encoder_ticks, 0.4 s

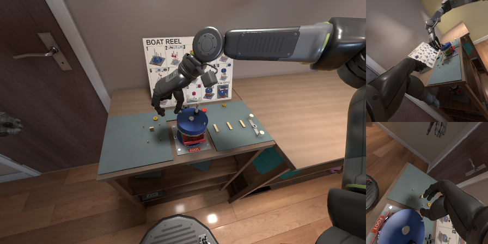R joints 130 37 -114 102 131 -48 -33, 472 -54 149, 1 -1 -100, 13 99 -1, 29, tips 15 24 125, 24 69 125, 6 69 126, -10 40 63, -21 39 57. L joints 88 100 -71 108 154 -62 -68, 388 346 185, 21 -45 -87, -37 78 -50, 96, tips 15 12 123, 21 -106 124, 4 -106 125, -13 -107 122, -28 -104 102. Torso joints 181. Base. Head -13 40. Camera 157 -17 459, 63 -17 -76, -22 -97 4
3527,2467,752,3207,3543,1497,1674,29,15,24,125,24,69,125,6,69,126,-10,40,63,-21,39,57,3053,3183,1239,3282,3797,1343,1272,96,15,12,123,21,-106,124,4,-106,125,-13,-107,122,-28,-104,102,181,0,0,2048,1900,2503

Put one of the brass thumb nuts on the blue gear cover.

3359,2313,815,2927,3588,1417,1458,29,15,25,125,24,68,125,6,69,126,-10,40,66,-21,39,59,3053,3183,1238,3283,3797,1344,1272,96,15,12,123,21,-106,124,4,-106,125,-13,-107,122,-28,-104,102,182,0,0,2048,1898,2502
